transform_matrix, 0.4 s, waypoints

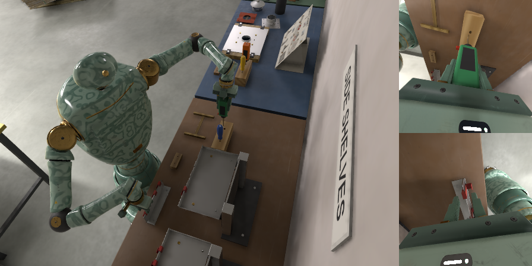R 394 -199 104, 1 0 -100, -94 -34 -1, 28. L 398 394 252, 10 -29 -95, 94 34 -1, 42. Base. Camera 953 -345 1273, -43 43 -80, 77 63 -7
right matrix: 0.339 -0.941 0.012 0.394 -0.941 -0.339 -0.004 -0.199 0.008 -0.009 -1.000 0.104; gripper: 0.028
left matrix: -0.328 0.940 0.095 0.398 0.893 0.341 -0.292 0.394 -0.307 -0.011 -0.951 0.252; gripper: 0.042
base: 0.000 0.000 0.000

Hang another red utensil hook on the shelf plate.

right matrix: 0.343 -0.939 0.011 0.396 -0.939 -0.343 0.004 -0.198 0.000 -0.011 -1.000 0.094; gripper: 0.022
left matrix: -0.327 0.940 0.095 0.401 0.894 0.341 -0.292 0.398 -0.307 -0.011 -0.952 0.246; gripper: 0.032
